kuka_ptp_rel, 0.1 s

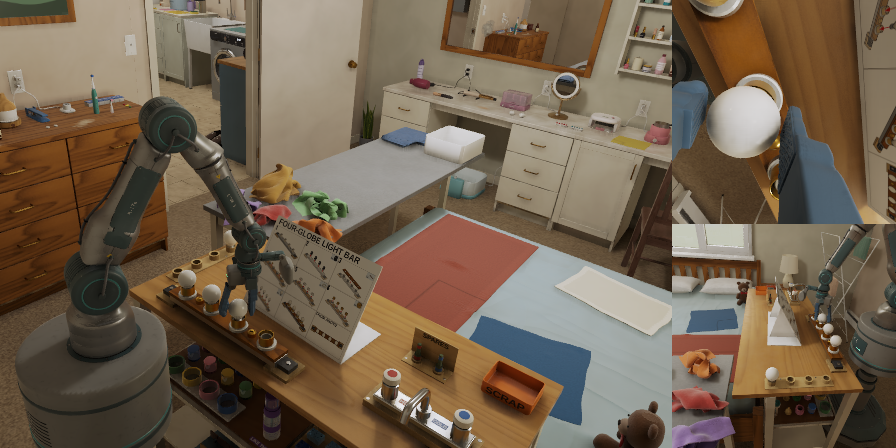R joints 20 23 132 0 25 104, 397 -131 903, 0 0 -100, 83 -56 0, 65. Torso joints 187. Base. Camera -485 -1060 1863, 72 52 -46, 62 -78 7

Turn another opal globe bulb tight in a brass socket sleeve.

PTP_REL {A1 -0.78, A2 -0.14, A3 0.29, A4 0.41, A5 -0.18, A6 -12.01}
